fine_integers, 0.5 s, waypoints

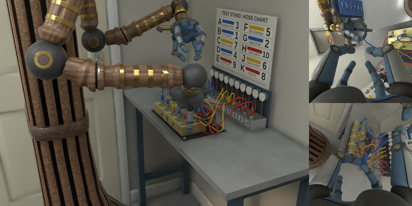R 343 -205 1033, 33 75 -57, 93 -37 4, 0, tips 0 -9 162, 126 0 173, 0 9 162, -116 0 177. L 427 -80 1176, -23 -80 -56, -58 57 -58, 52, tips 0 36 179, 36 0 179, 0 -36 179, -36 0 179. Camera -202 -1204 1485, 35 86 -38, 92 -39 -3
34267,-20470,103349,-19953,-13747,-10690,0,0,-862,16210,12597,12,17303,2,942,16230,-11558,3,17726,42694,-7983,117638,6143,-23385,11072,5204,0,3576,17887,3585,3,17934,43,-3588,17853,-3588,-12,17852

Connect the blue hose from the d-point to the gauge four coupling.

39198,-19896,104959,-20257,-15374,-8413,0,0,739,14716,12883,12,17107,3,-1557,13832,-11550,3,17734,42575,-8746,116917,6144,-23388,11075,5179,0,3650,17893,3657,8,17921,40,-3556,17841,-3636,-9,17930
